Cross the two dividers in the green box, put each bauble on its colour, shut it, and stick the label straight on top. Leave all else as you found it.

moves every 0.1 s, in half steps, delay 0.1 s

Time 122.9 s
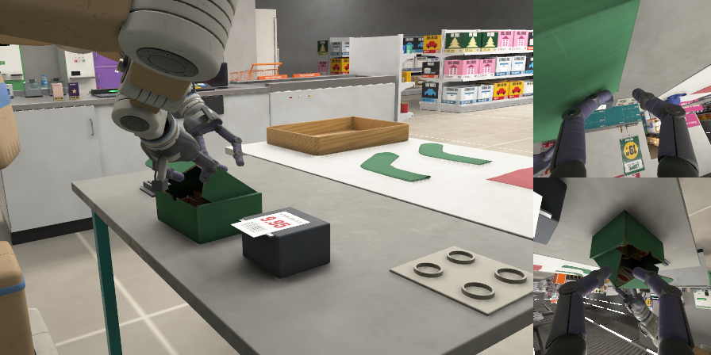C514 R462548468514566574402499520030t500477646i500524647e482486370 L479557515554574461569486571031t500523646i500476646e389482550

R439458561484502501500e509402674
R442474575486502500500e488412684
R447482572487502501500e470432657
R460490554490502501500e468460604 Li500500501
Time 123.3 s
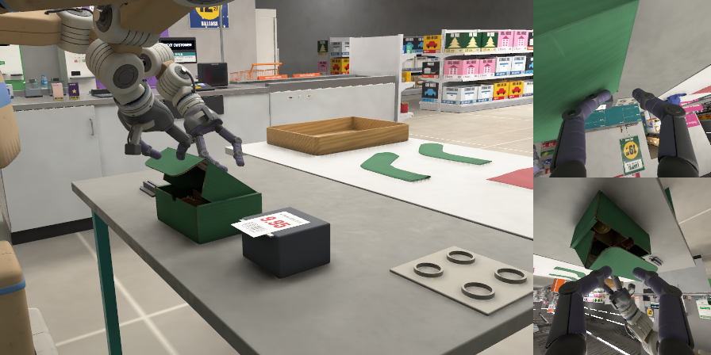C514 R451543481514573567402500521030t500477646i500524647e481469404 L479557515554574461569486571031t500523646i500476647e389482550

R474492534e477478562 Li500501500
R486494514497500500500
hold
hold
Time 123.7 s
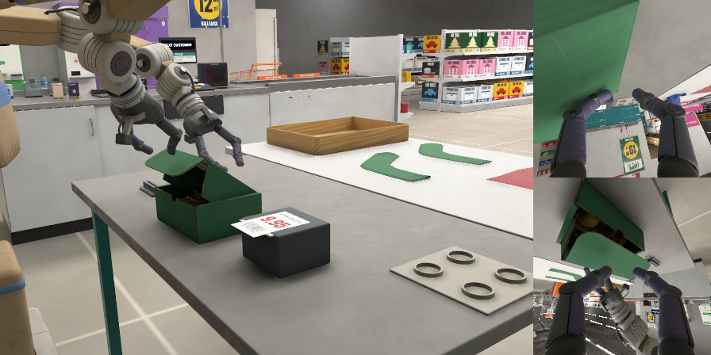C514 R447542486514575565402500522030t500477646i500524647e478465413 L479557515555574461569486571030t500523646i500477647e389482550

R499498499
hold
Li500500499
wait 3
R489512514t500506500i500495500 L496498499
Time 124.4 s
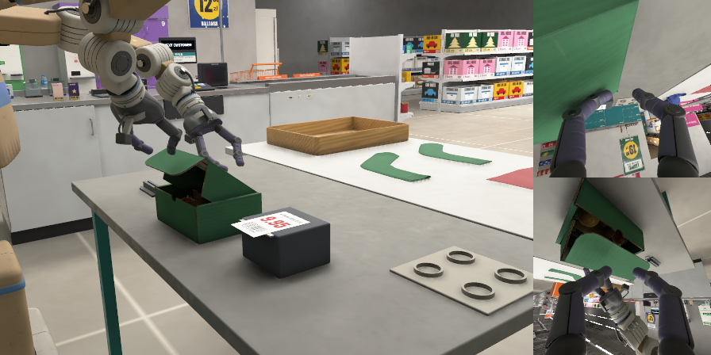C514 R447542486514575565402500522030t500477646i500524647e478465413 L479557515555574461569486571029t500523646i500477646e389482550

R481528527 L493498499
R487536524503500500500i500495500 Li500499501
R499534513t500503499i500495499
R506528503507500499500t500509496i500486495 L497498497
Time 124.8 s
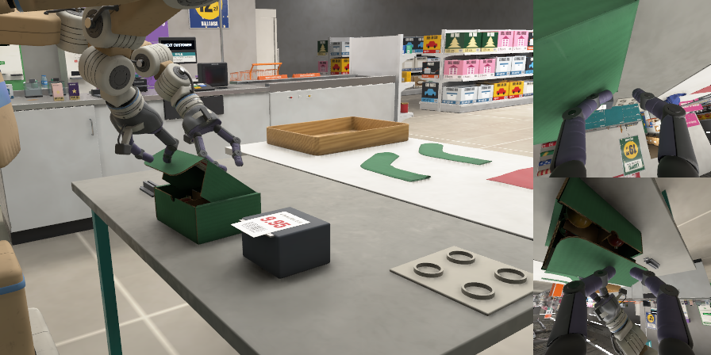C514 R446549491514574566402500522019t500483646i500518647e477472416 L479557515555574461569486571029t500523646i500477647e389482550

R504526501510500499500t500501500i500498500
R506524503510500499500t500497501 L497500497
R506522503510500499500t500494503 L497500497
R507520504511500497500t500494502i500503501
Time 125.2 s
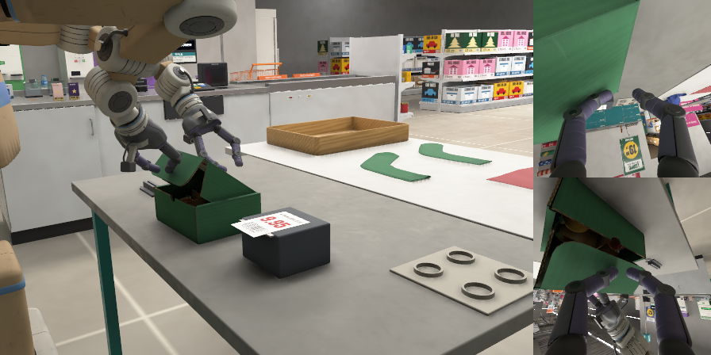C514 R447554492515570570402499521013t500485645i500515646e479482411 L479557515555574461569486571029t500523646i500478647e389482551

R510520504511500497500t500495502 L497500497i500498501
R510516504511500497500 Li500498500
R507514504510500499500
R507510504508500497500t500496501 L497498497i500498500
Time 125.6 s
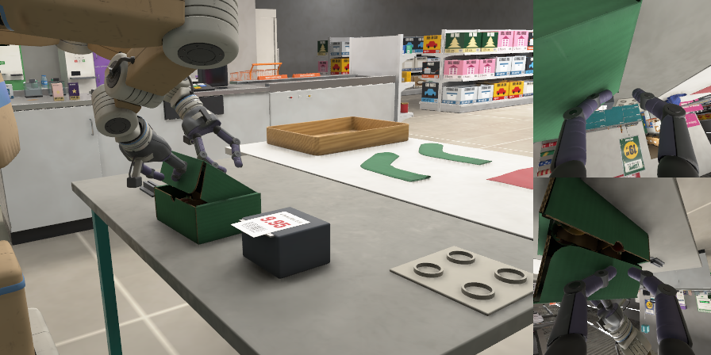C514 R449558493516564575402500522016t500483646i500516647e480490405 L479558515555574461569486571029t500523646i500478647e389482550

R507508504507500499500
R506506503507500499500
R504504501
R501500501t500496502
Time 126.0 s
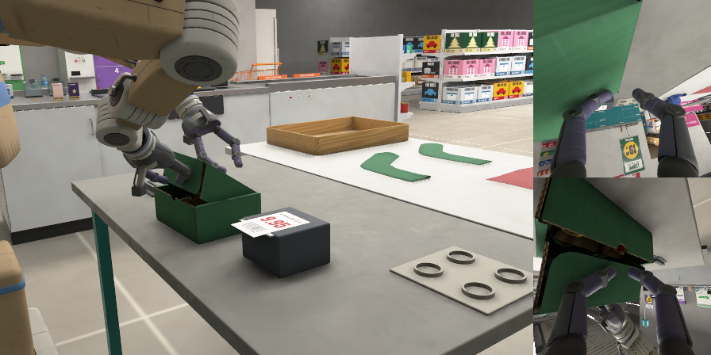C514 R450560493517561577402500522016t500483646i500516647e480494403 L479558515555574461569486571029t500523646i500478647e389482551

hold
Li500497501
hold
Rt500497501
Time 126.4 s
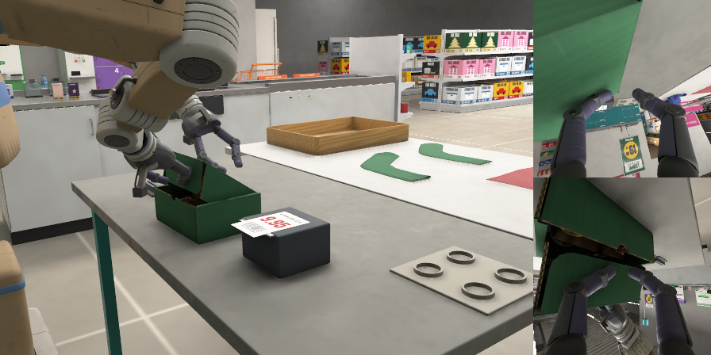C514 R451560494517561578402500522017t500482647i500516647e480494403 L479558515555574461569486571029t500523646i500478647e389482550

Li500497500
Rt500497500
Li500496500
L496500499
R499498499 L494500497
R499498499501498499500 L492502497500498500500
R497502497503498500500 L492504497
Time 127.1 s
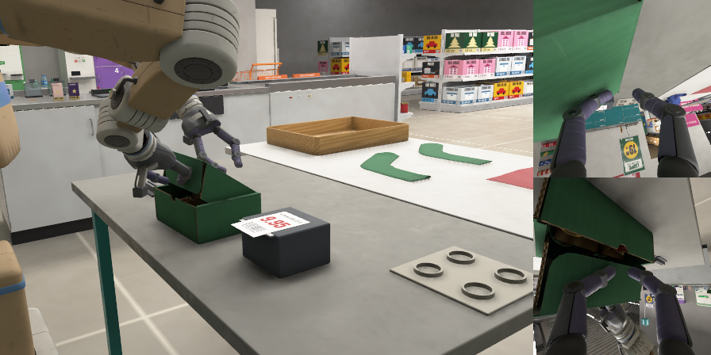C514 R451560494517560578402500521017t500482646i500516647e480494402 L478558514555574461569486571028t500523646i500479646e388482551

R497506497504498499500 L490506496
R496506496t500498501 L490508496i500494501
R494502497 L490508496
R494502497 L492508497i500493502
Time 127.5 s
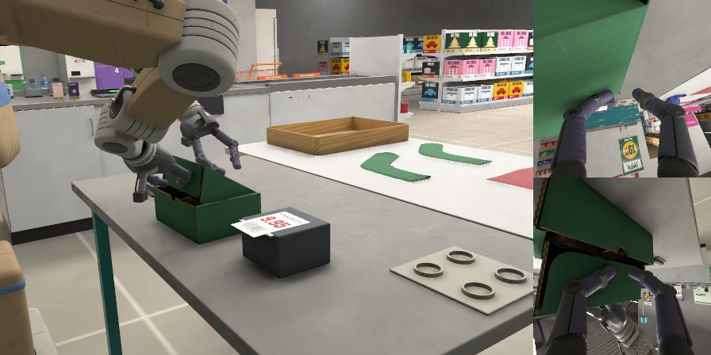C514 R450561493516559579402500520017t500482646i500516647e480496401 L477559514555574461568486572028t500523646i500479646e388483551

R494504497 L492508497i500492502
R493506496 L493510496
R493506496 L493510496
R493504496t500498501 L493510496
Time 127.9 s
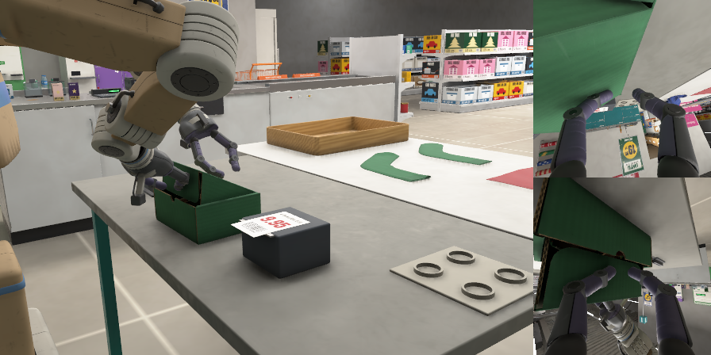C514 R449563492516559579402500520017t500482646i500516647e480498401 L477560514555574461568486572028t500523646i500479646e388483551

Li500491502
R499500499
Re500494506 Li500490502
hold
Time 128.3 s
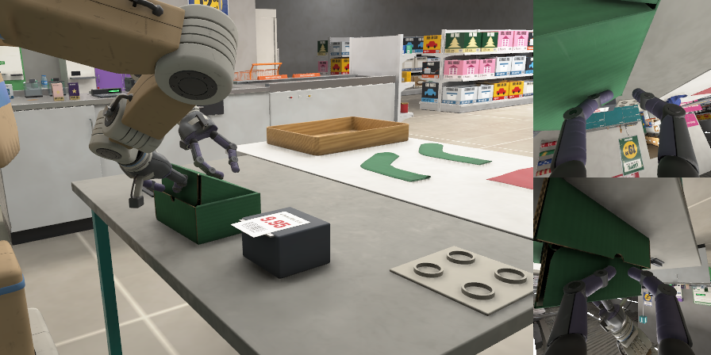C514 R449564492516559579402500520017t500483646i500516647e480498401 L477560513555574461568487572028t500523646i500479646e388484551

Rt500498500 L496506499
Li500489503
hold
hold
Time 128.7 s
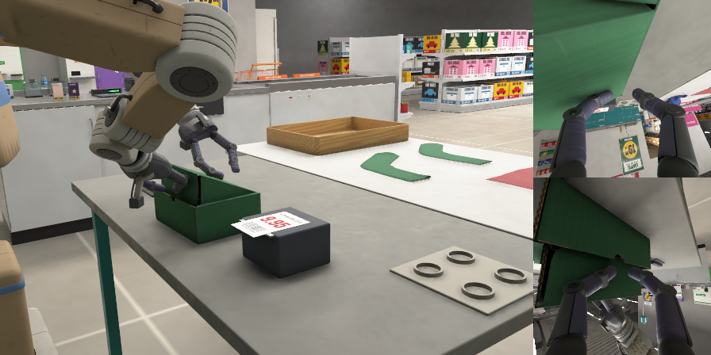C514 R449564492516559579402500520016t500483646i500516647e480498401 L477560514555574461568486572028t500523646i500478646e388484551

R489494486t500493501i500504500 L494510497i500489503
R482492473t500492501 L493514496
R489490458499498490500t500492501e502516467 L493516496i500489502
R503490449496494479500t500498500e500526452 L493514496
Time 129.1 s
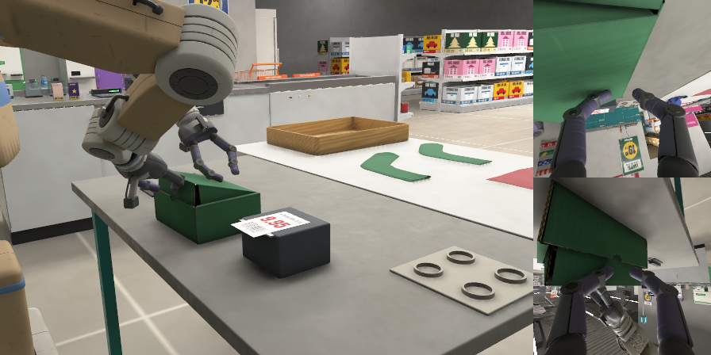C514 R447562487517559579402502520027t500476646i500520647e480499398 L476562513555574461568487572030t500523646i500477647e388485551

R517492446496492470500t500502500e496538434 L493514496
R527492448495490466500e490542425 L494514497
R533492448495490463500e486540421 L494514497
R534490449495490463500t500501500 L496514499
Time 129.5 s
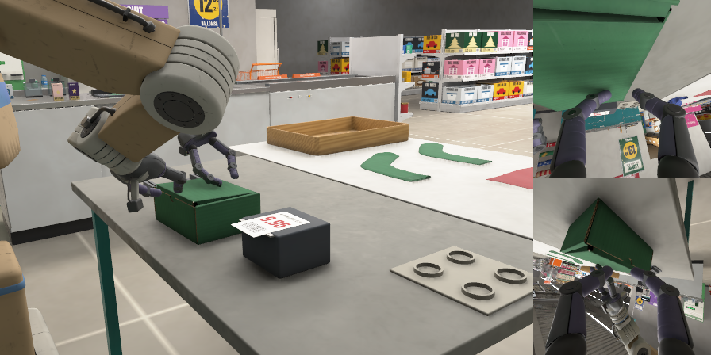C514 R452561477525558578404525513025t500478646i500520647e478507384 L476564513555574461568486572031t500523646i500476647e388486551

R536490451496490462500 L496510499
R534492449496488462500
R534494449495488463500 Li500491502
R533492451495490463500
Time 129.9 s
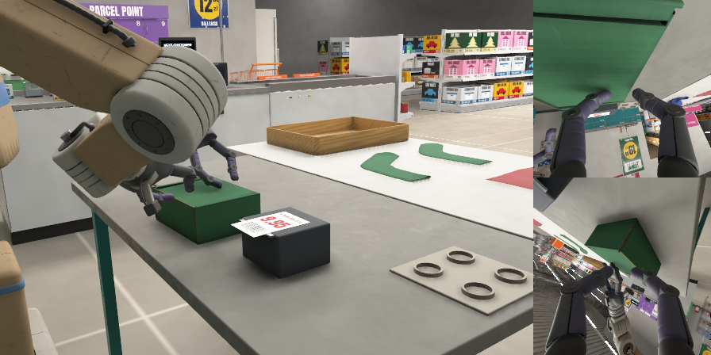C514 R460559466533553578413549503025t500479646i500520647e475510371 L476565513555574461569486572031t500523646i500476646e388487551

R534492452495490463500e478506438
R534490452495490460500
R533490451495490463500
R533492451495490463500 Li500491503
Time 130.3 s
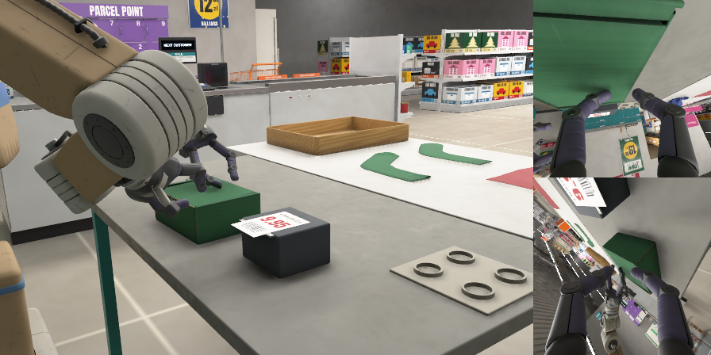C514 R468558456540547579428570495025t500479646i500520647e471510358 L476565513555574461569487572030t500523646i500476646e388487551

R533492451495490463500
R533492451495490463500
R536490451495490463500
R536492451493490465500 Li500491503
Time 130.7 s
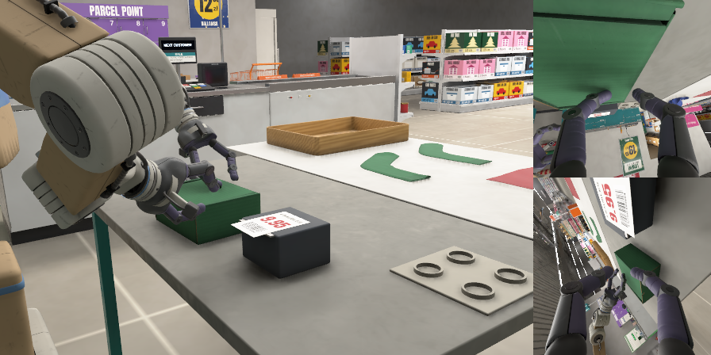C514 R475556446546539580449585487025t500479646i500520647e468505347 L476565513555574461569487572030t500523646i500477646e388487551

R531492455493490467500
R526492461496490470500
R517494472497494477500 Li500491503
R510496482499496487500
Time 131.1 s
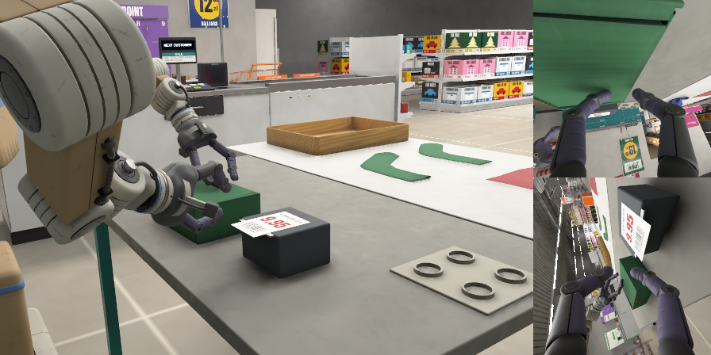C514 R481555438548532582469593482025t500479646i500520647e465500340 L476565513555574461569487571030t500523646i500477647e388487551

hold
R501498499
R499498501
hold
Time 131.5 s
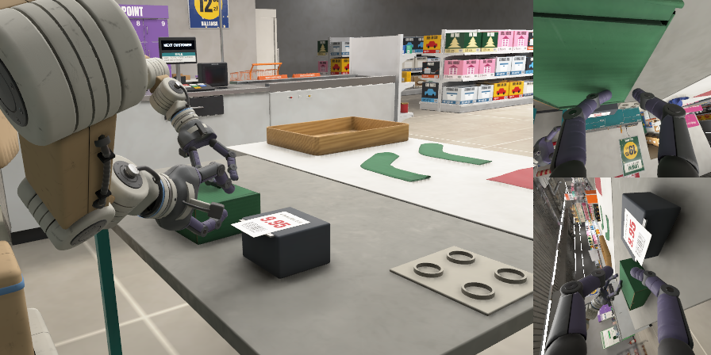C514 R482555437548531582471594481025t500479646i500520647e464500340 L476565513555574461569487571030t500523646i500477647e388487551

hold
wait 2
R499512501 L496494499t500496499i500503500
R497528503 L494478500t500488496i500516495e500480503
R499544504 L491458508500500500500t500479492i500531487e496466510
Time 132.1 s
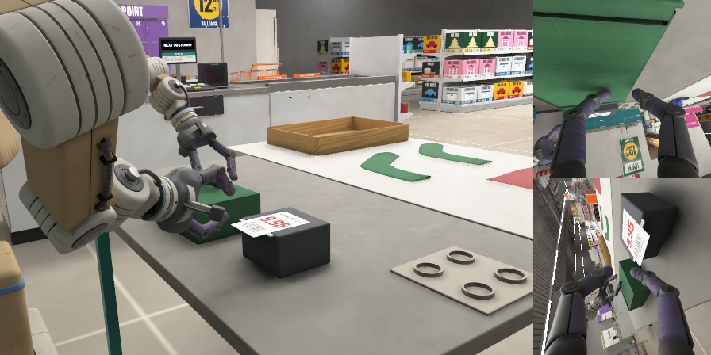C514 R483558437547531582471594481025t500479646i500520647e465501341 L476563513555574461569487571022t500519645i500480647e388485551

R500552506 L482442521500500503500t500478491i500533484
R506544511499502499500 L464436535497500506500t500508504i500491504
R514532514499502499500 L452434551494500508500t500512505
R521516518 L445438558493500510500
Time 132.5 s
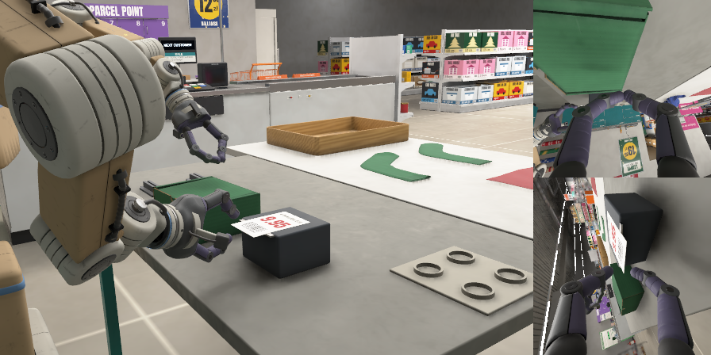C514 R484567439548531582471594481025t500479646i500520647e466508346 L470552519552575460569490572010t500515645i500489644e382476558

R524506519 L443438559493500510500i500492502
R524500516 L450444552493500510500t500501500
R518498513 L459452544493502507500
R511498509 L470464532494502506500
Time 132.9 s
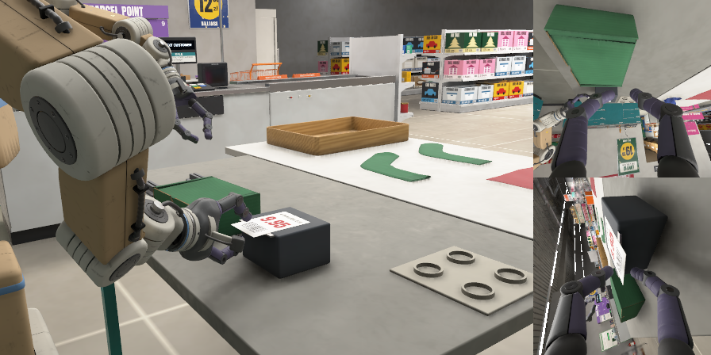C514 R490569442548531582471594481025t500479646i500520647e467508349 L460540530548576457569498572022t500520646i500481647e372468564

L480478520
R499496499 L489488508
hold
hold
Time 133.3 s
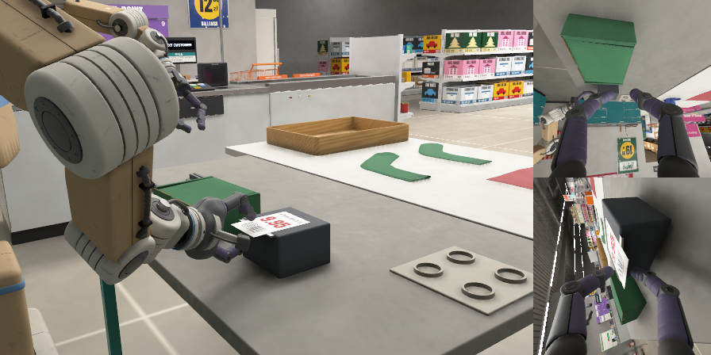C514 R490569443548531582471594481025t500479646i500520647e467508349 L457538533547577456569500572022t500519646i500481647e369467565

hold
Rt500506500i500495500
hold
Rt500506500i500495500
Rt500506500i500495500
Rt500506500i500495500
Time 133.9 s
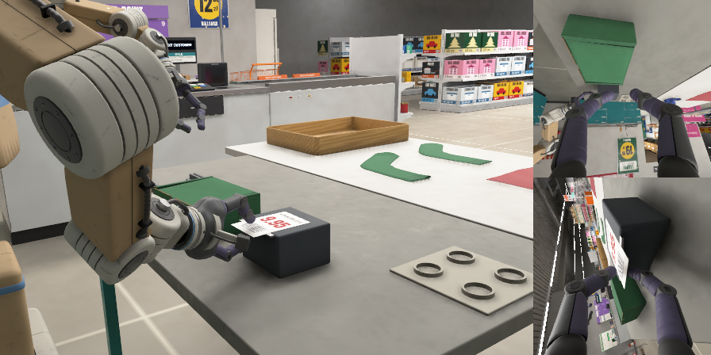C514 R490569443548531582471594481014t500485646i500515647e467508349 L457538533546577456569500572022t500520646i500481647e369467565

Rt500506500i500495500
Rt500506500i500495500
Rt500505500i500495500
Ri500495500
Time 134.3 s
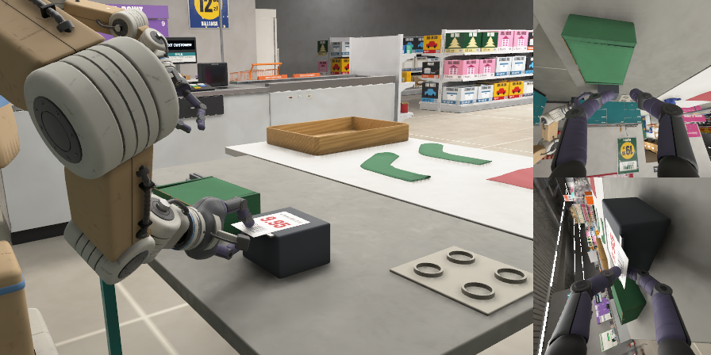C514 R490569443548531582471594481001t500493646i500510647e467508349 L457538533546577456569500572022t500519646i500481647e369467565

Ri500499499
Rt500505497i500493496
Rt500509495i500488494
Rt500512494i500484492
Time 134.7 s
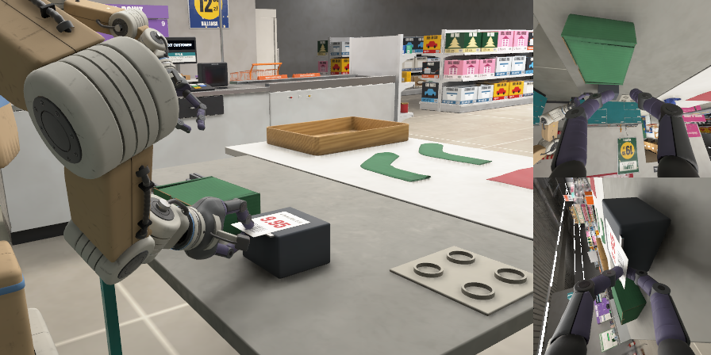C514 R490569443548531582471594481000t500494646i500508646e467508349 L457538533546577456569500572022t500520646i500481647e369467565

R497496500t500511495
R496488499
R492476497
R490466496
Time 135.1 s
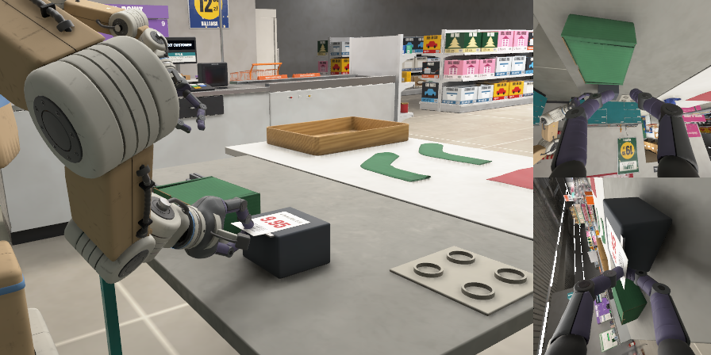C514 R490567443548531582471594481000t500495646i500507646e467507348 L458538533546577456569500572022t500520646i500481647e369467565

R489458494
R490448496
R490444499
R484448510
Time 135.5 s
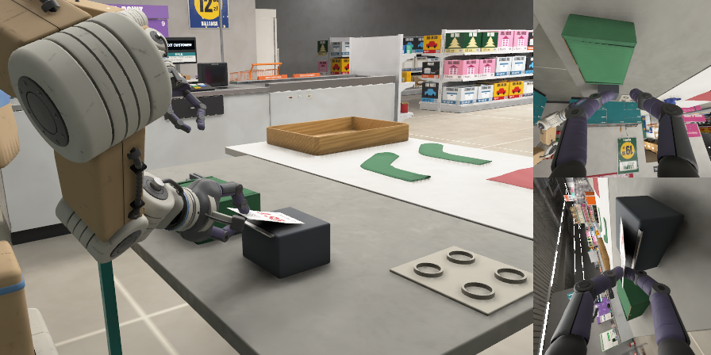C514 R489559442548532582471594481000t500495646i500507646e467501343 L457538533547577456569500572022t500520646i500481647e369467565

R477458528
R464476561500498500500
R454490587501496499500
R449496602e525564596
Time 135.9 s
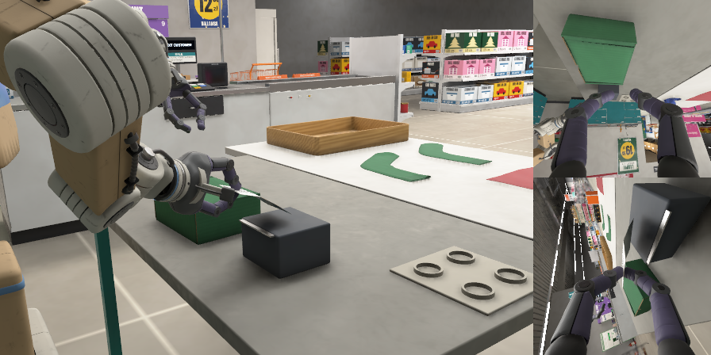C514 R483552450548532582471594481000t500495646i500507646e469506350 L457538533546577456569500572022t500520646i500481647e369467565

R449498604500498500500e518564606
R447498606500498500500e507562612
R447500603500498500500e495556609
R446498604500498500500e487550612
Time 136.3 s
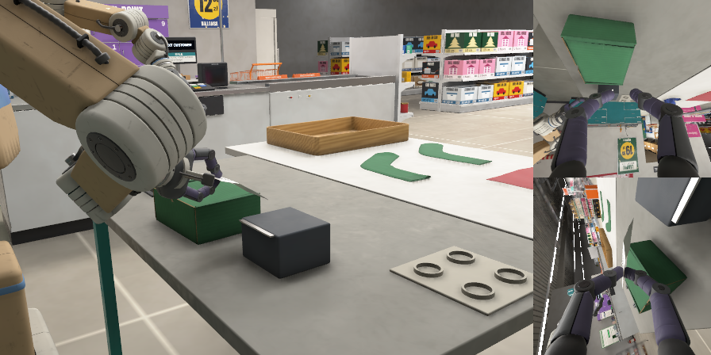C514 R473552472546531583472594480000t500495646i500507646e470519372 L457538533546577456569500572022t500519646i500481647e369467565

R447498603500498500500e481540609
R450500594500498500500e480528599
R454498587500498500500
R466498565500498500500
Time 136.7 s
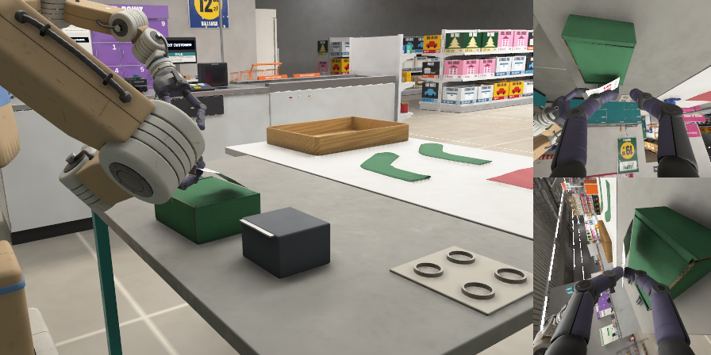C514 R463553493545531584472594480000t500495646i500507646e465526393 L457538533547577456569500572022t500519646i500481647e369467565

R479498538
R489498514
R496496501
hold
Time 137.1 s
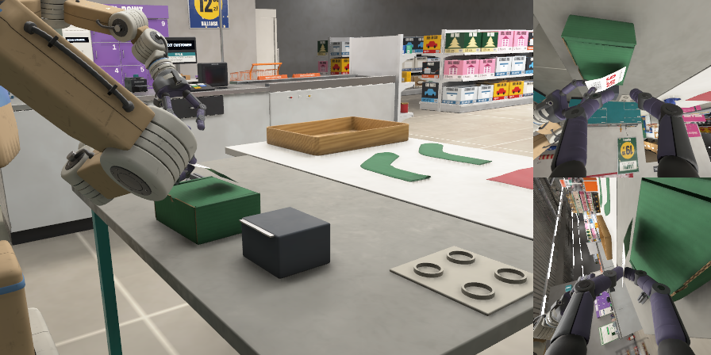C514 R459553500544531584472594480000t500495646i500507646e463527398 L457538533547576455569500572022t500519646i500481647e369467565

hold
hold
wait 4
R497498494
hold
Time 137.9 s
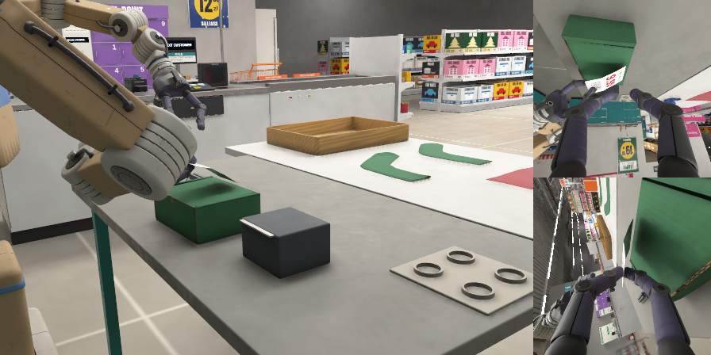C514 R459553500544531584472594480000t500495646i500507646e464527398 L457538533547576455569500572022t500519646i500481647e369467565

R499498496
Ri500486494
hold
R497498497 L501498496
R494506494 L506508486t500494498i500508497
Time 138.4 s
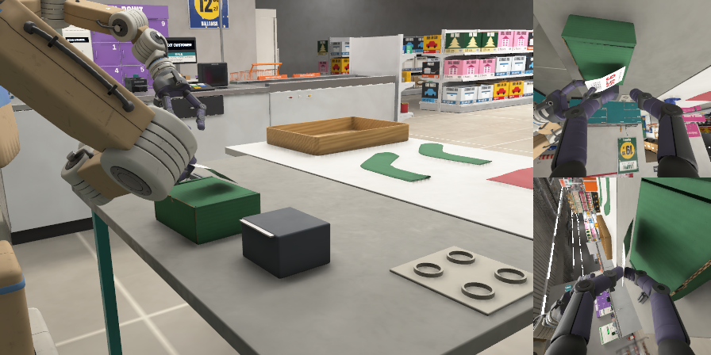C514 R460553500544531584472594480000t500495646i500507646e464527398 L457538533547576455569500572022t500519646i500481647e369467565

R493516493500502500500 L514520475t500498500i500503500
R493518493 L524532462t500493498i500511497
R494516494 L531540452t500502501i500498501
R496516493 L533546445501500499500t500501501
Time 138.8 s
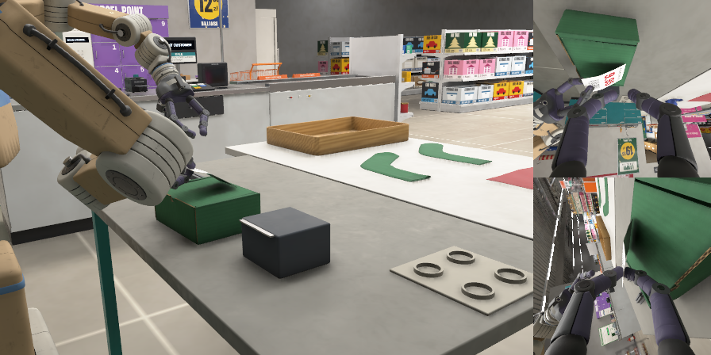C514 R459556499545531584472594480000t500495646i500507646e462529398 L461543527546577455570500572010t500515645i500488645e376471562

R494514494 L533544448i500495502
R496514496 L531542452
R496512496 L527542456501500499500
L521538465
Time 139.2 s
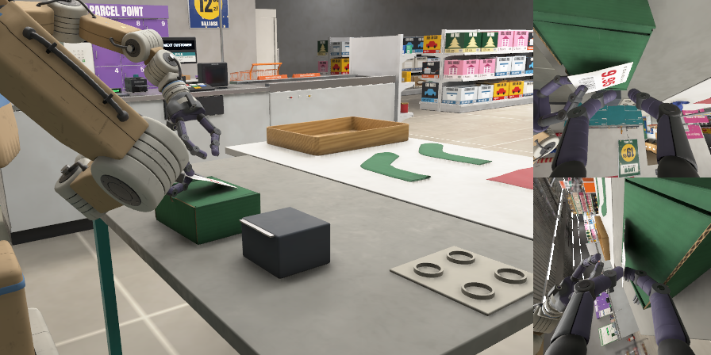C514 R458560499545531584472594480000t500495646i500507646e460531397 L468553517547577456570499572017t500517646i500483647e384478555

L517536472
L514532477
L511532480
L507526487
